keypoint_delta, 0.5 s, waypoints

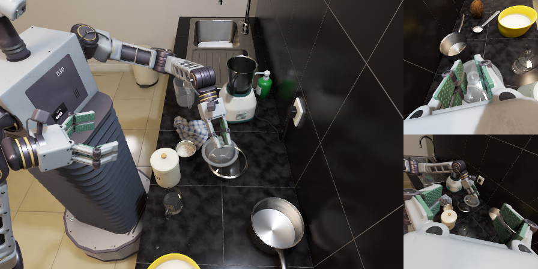R -235 462 387, 72 36 59, 64 -1 -77, 112. L 65 696 548, 28 66 -70, -93 1 -37, 26. Camera 959, 0 77 64, 100 1 0

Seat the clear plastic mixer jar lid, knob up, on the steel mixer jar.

R500500501500500499500500499 L510384635609499561547500558
